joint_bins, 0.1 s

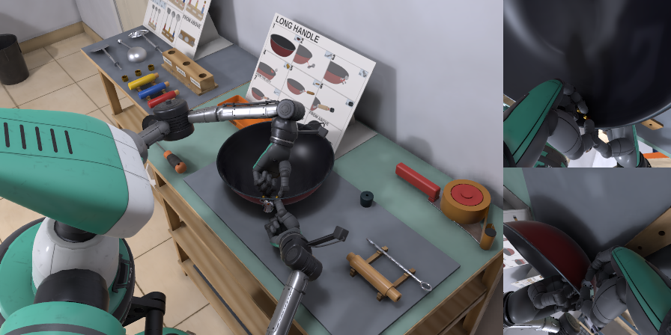R joints 68 14 -61 88 101 -51 112, 485 217 83, -31 91 28, 14 33 -93, 3, tips 19 34 107, 19 59 108, 6 44 68, -10 41 59, -22 40 53. L joints 77 62 -49 95 117 -108 140, 487 218 88, -12 -92 -38, 48 -39 79, 5, tips 19 -33 106, 18 -61 108, 7 -43 70, -10 -41 62, -21 -40 56. Torso joints 109. Base. Camera 424 -585 952, 1 73 -68, 99 -9 -8

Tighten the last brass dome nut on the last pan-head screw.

128 131 130 130 130 126 127 5 128 128 128 128 128 128 128 128 129 128 128 129 128 128 129 128 128 128 128 128 128 128 13 128 128 128 128 128 128 128 128 128 128 128 128 128 128 128 128 128 128 128
